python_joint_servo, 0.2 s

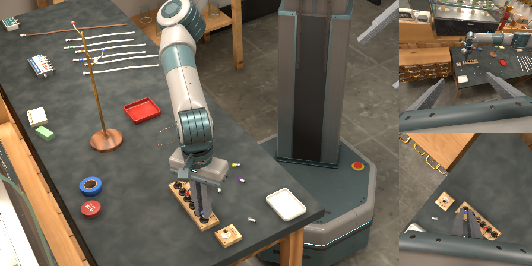R joints 68 8 -72 36 -115 80 -142, 785 -149 846, 1 0 -100, -20 -98 0, 11. L joints 52 44 -21 109 -90 89 2, 624 216 1206, 28 -68 -68, -77 -58 26, 128. Torso joints 817. Camera 1711 186 1898, -73 -26 -64, -27 96 -8
right.servo_j([1.180, 0.144, -1.257, 0.626, -2.001, 1.390, -2.483])
right.gripper.move(0.011)
left.servo_j([0.903, 0.773, -0.372, 1.909, -1.563, 1.561, 0.033])
left.gripper.move(0.128)
torso.move(0.817)

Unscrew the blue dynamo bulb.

right.servo_j([1.179, 0.136, -1.244, 0.610, -2.014, 1.393, -2.275])
right.gripper.move(0.018)
left.servo_j([0.902, 0.774, -0.372, 1.910, -1.563, 1.561, 0.033])
